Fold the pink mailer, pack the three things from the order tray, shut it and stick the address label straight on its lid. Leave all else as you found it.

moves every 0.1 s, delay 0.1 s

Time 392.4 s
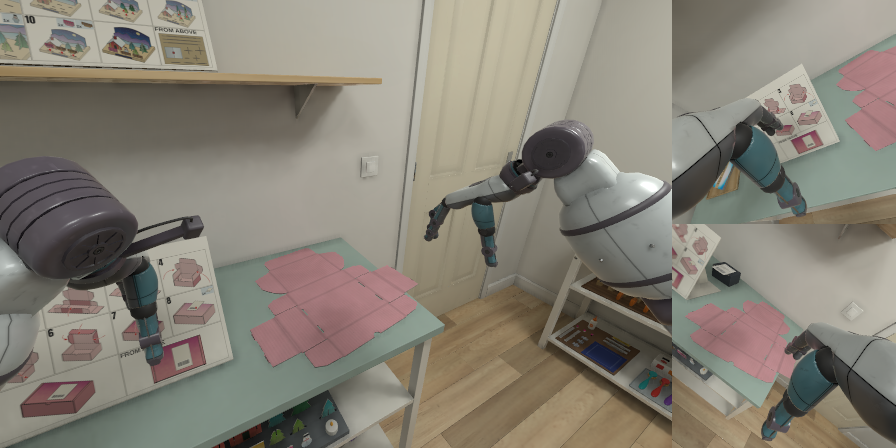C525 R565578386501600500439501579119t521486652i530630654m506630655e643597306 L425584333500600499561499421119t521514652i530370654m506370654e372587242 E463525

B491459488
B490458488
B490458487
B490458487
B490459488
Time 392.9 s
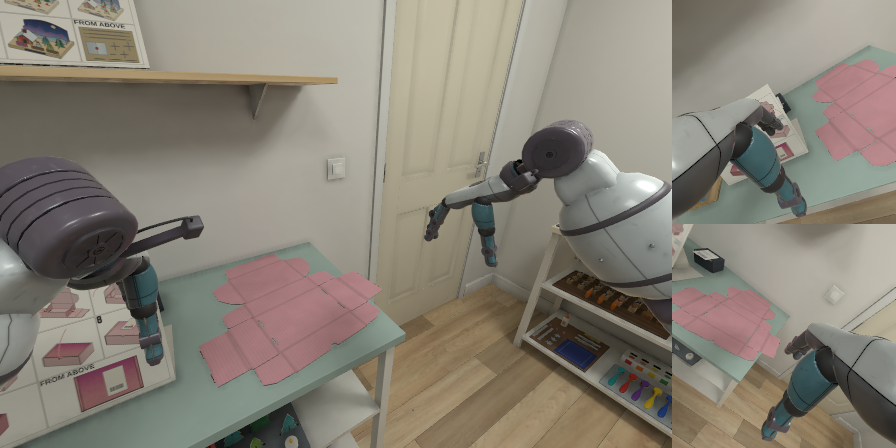C525 R565578386501600499439501579119t521486652i530630654m506630655e643597306 L424584333500600499561499421119t521514652i530370654m506370654e372587242 E463525

B491459489
B491460488
B491461488
B491462489
B492463490
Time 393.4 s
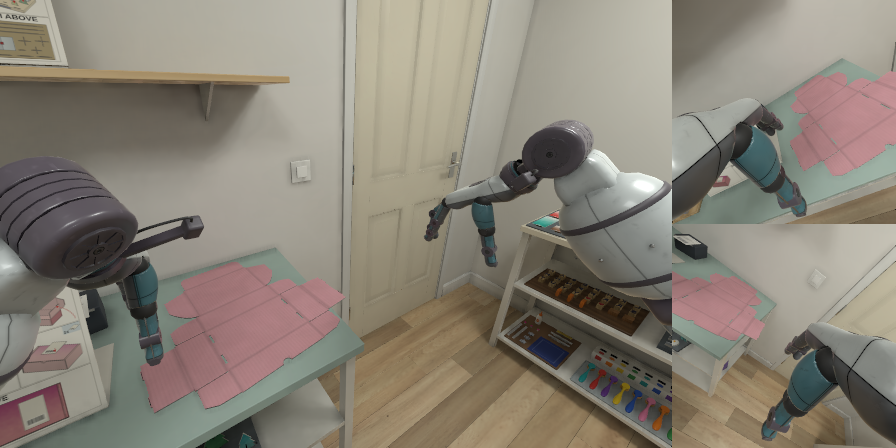C525 R565578386501600499439501579119t521486652i530630654m506630655e643597306 L424584333500600499561499421119t521514652i530370654m506370654e371587242 E463525

B492465490
B492467490
B493469490
B493470491
B494472492
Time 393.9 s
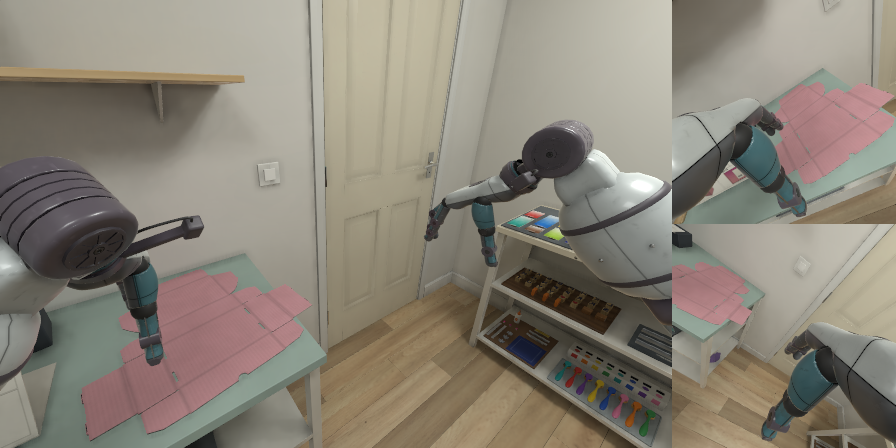C525 R565578386501600499439501579119t521486652i530630654m506630655e642597306 L424583333500600499561499421119t521514652i530370654m506370654e371587242 E463525

B494475493
B495478493
B495480494
B496482495
B497485496
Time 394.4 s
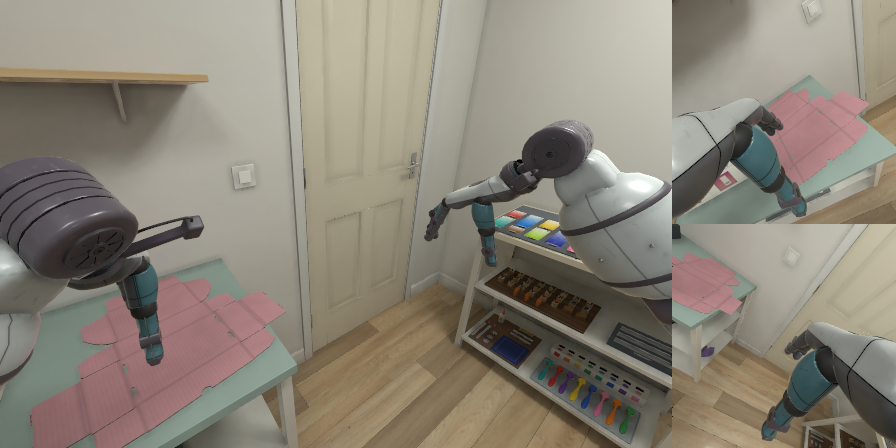C525 R565578386501600499439501579119t521486652i530630654m506630655e642597306 L424583333500600499561499421119t521514652i530370654m506370654e371587242 E463525

B497488496
B498490497
B499493498
hold
hold
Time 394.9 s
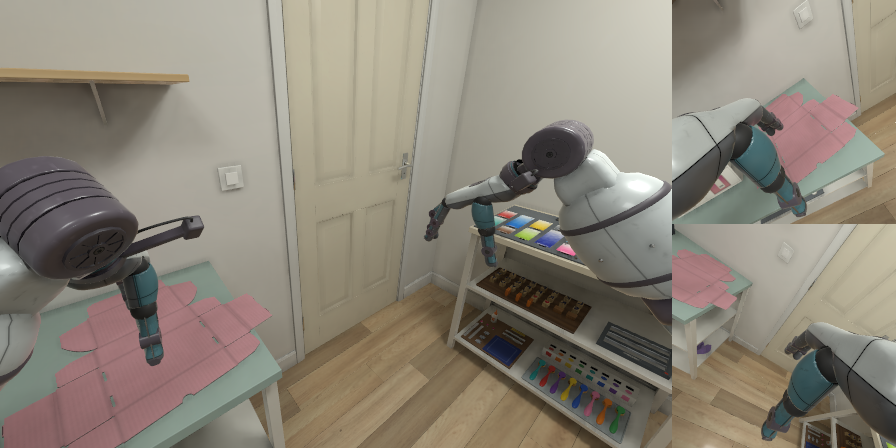C525 R565578386500600500439501579119t521486652i530630654m506630655e642597306 L424583333500600499561500421119t521514652i530370654m506370654e371587242 E463525

hold
hold
hold
hold
hold
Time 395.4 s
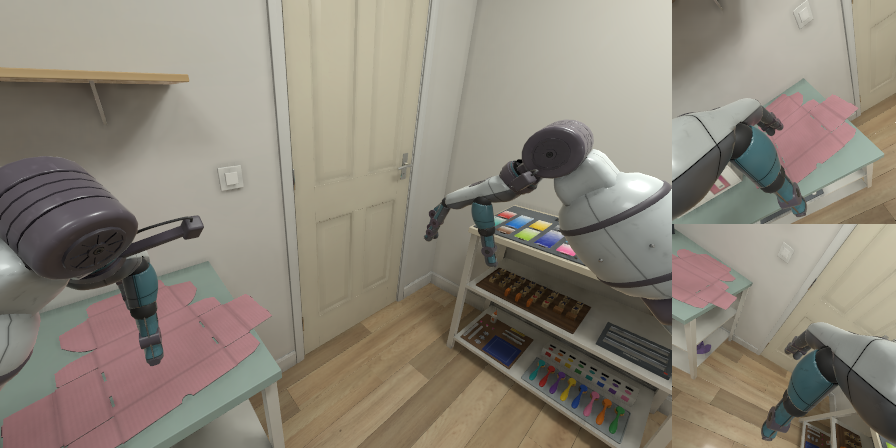C525 R565578386501600500439501579119t521486652i530630654m506630655e643597306 L424583333500600499561499421119t521514652i530370654m506370654e371587242 E463525

R500501500 L500501500
Re500499497 Le500497496
Re499497495 L500501500e500494494
R500500500e499495494 Le500492492
Re499495493 Le500493491
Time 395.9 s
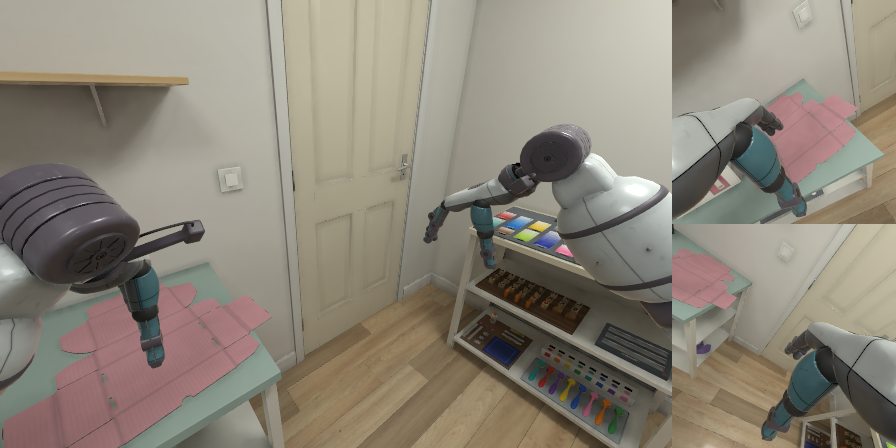C525 R565580386501600500439501579119t521486652i530630654m506630655e642598305 L424586334500600500561500421119t521514652i530370654m506370654e371588241 E463525

Re499494492 L499502500e501490490
R500502500e499493490 Le501489489
Re499492490 Le502488488
Re498492490 L501501500e502487488
Re498492490 Le502486487
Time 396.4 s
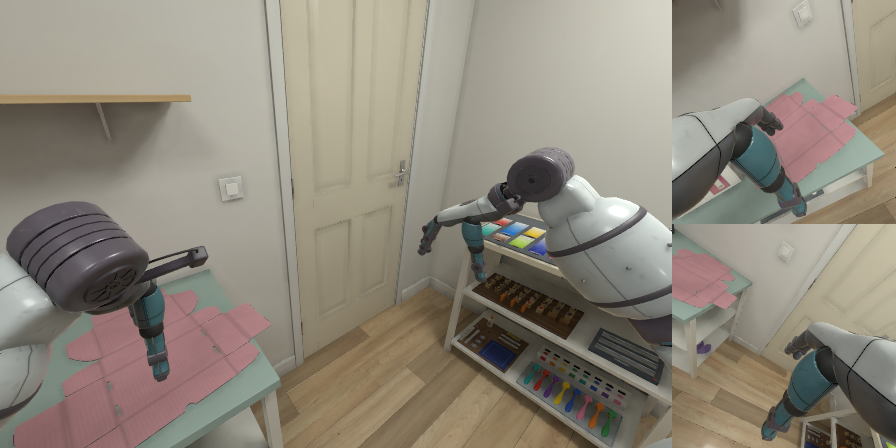C525 R563590388501600499439501579119t521486652i530630654m506630655e640605303 L422596336500600499561499421119t521514652i530370654m506370654e370593238 E463525

Re498491490 Le503486487
R500501500e498491489 Le503485487
Re497490490 Le504484487
R500500500e497490489 L500500500e504482486
Re497490490 Le504482486
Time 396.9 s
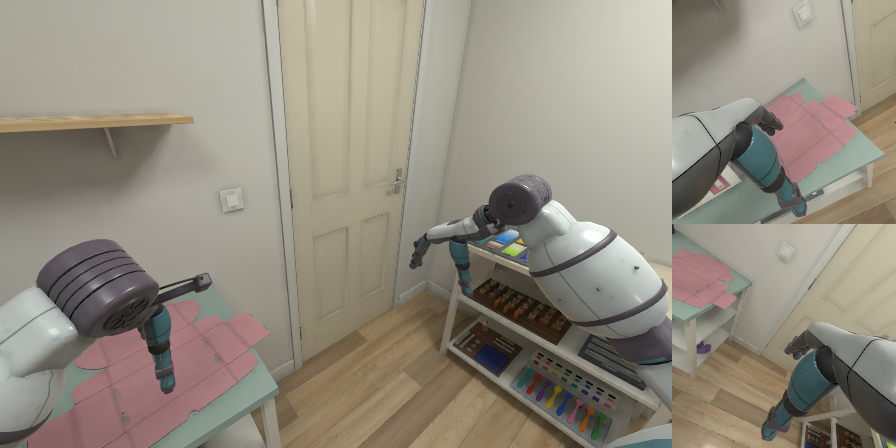C525 R560603392501600499439501579119t521486652i530630654m506630655e636613302 L419609340500600499561499421119t521514652i530370654m506370654e368598236 E463525

R500499500e498492492 L500499500e503485488
Re498494494 Le503489491
R500499500 L499499500
R500498500e500497498 L500498500e501494497
hold
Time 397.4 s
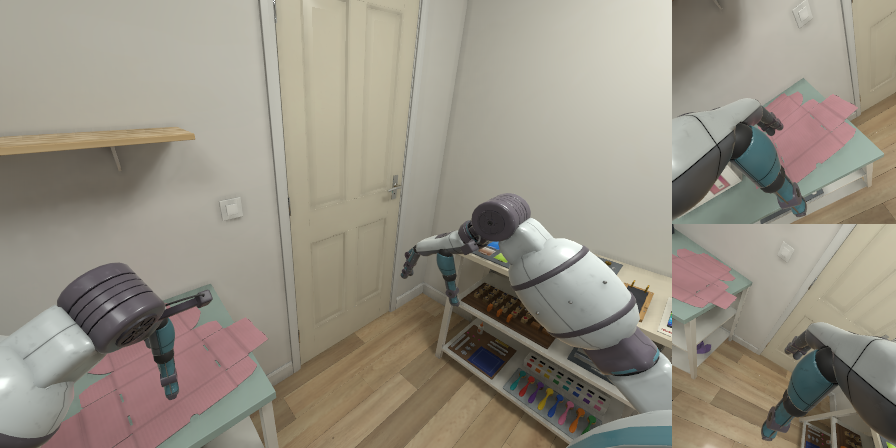C525 R557613397501600499439501579119t521486652i530630654m506630655e631619303 L416618344500600499561499421119t521514652i530370654m506370654e366600236 E463525

hold
hold
hold
hold
E504502
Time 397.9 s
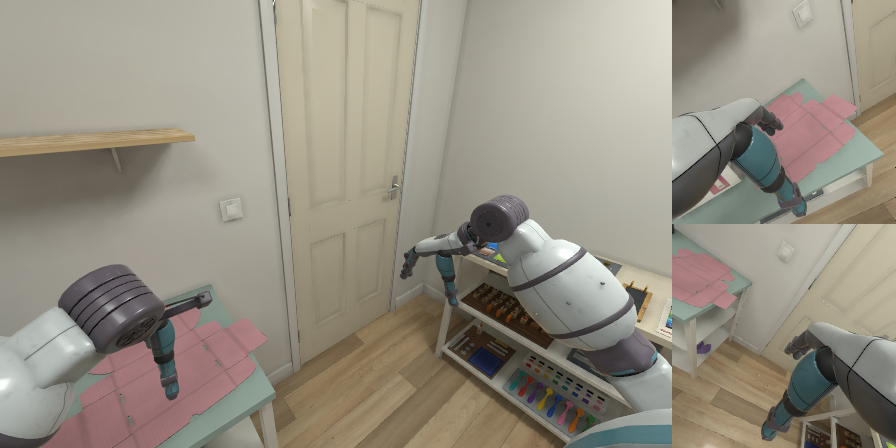C525 R556613397501600499439501579119t521486652i530630654m506630655e631619303 L416619344500600499561499421119t521514652i530370654m506370654e366600235 E463525

E523512
E554528
E589546
E615560
E625565
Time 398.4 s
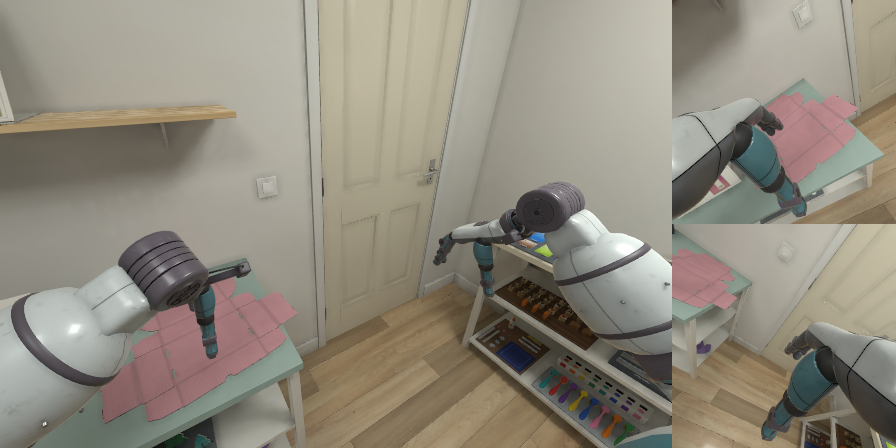C530 R584611385500600499453501588119t521486652i530630654m506630655e642617279 L437617357500600499547499412119t521514652i530370654m506370654e370598258 E473530

E617560
E591547
hold
hold
hold
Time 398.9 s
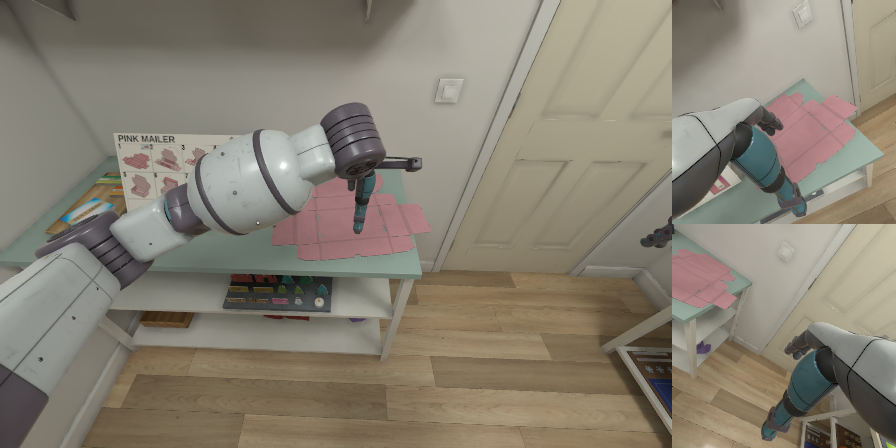C546 R654605319500600499506501600119t521486652i530630654m506630655e648611199 L514611372500600499494499400119t521514652i530370654m506370654e405592322 E504546

hold
hold
hold
hold
R485507521499499500500 L490506510499499500500
R470514542498498500500 L480513519498498500500
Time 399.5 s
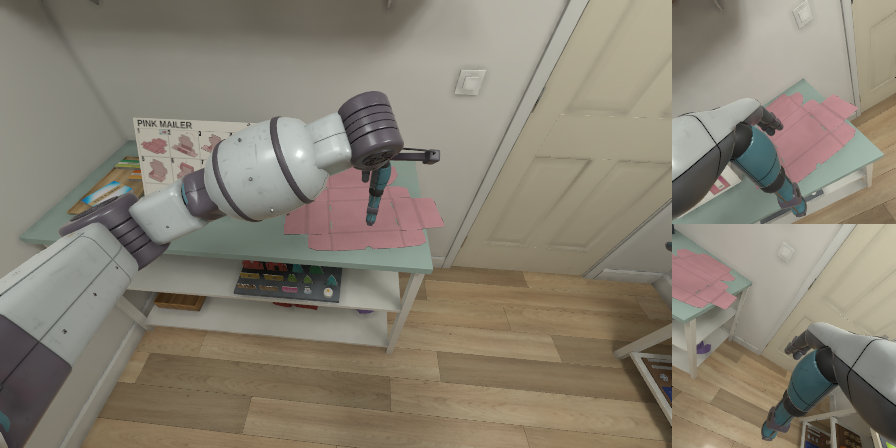C547 R656605315500600499509501600119t521486652i530630654m506630655e647611195 L518610372500600499491499400119t521514652i530370654m506370654e407592325 E506547

R461518554498498500500 L473517526498497500500
R460518555499498500500e510490540 L473517527498497500500
R461518553499498500500e504496545 L474515525
R462517552500497500500e498502550 L476515523499498499500
R462517552500497500500e491508553 L476515523499497499500
